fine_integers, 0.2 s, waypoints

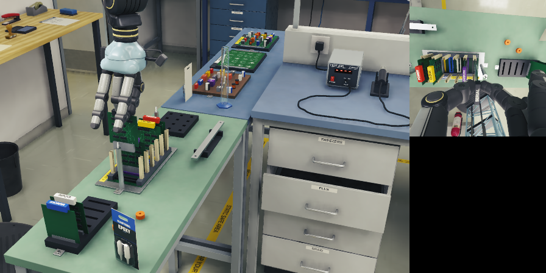R 482 -353 962, -6 -4 -100, -65 -76 7, 4, tips 0 -15 175, 30 106 172, 0 13 178, -30 103 173. Camera 258 -1472 1470, 32 83 -46, 93 -36 0
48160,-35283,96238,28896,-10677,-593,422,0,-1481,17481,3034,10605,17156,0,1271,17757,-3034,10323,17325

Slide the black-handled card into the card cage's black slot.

48177,-35278,94726,28909,-10680,-505,0,0,1377,15878,3034,10876,16968,0,-3073,14809,-3034,10880,16896
